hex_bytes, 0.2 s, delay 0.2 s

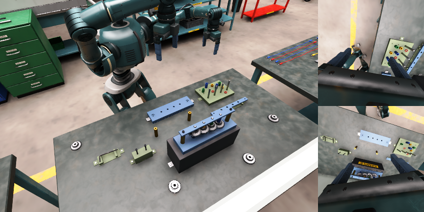R 14 361 666, 0 100 0, 58 0 82, 110. L 294 561 1040, 0 100 2, 41 1 -91, 110. Base. Camera 779, -4 72 69, 100 6 0

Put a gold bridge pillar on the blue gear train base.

80080080080080080000080080080080080080000085E78D830
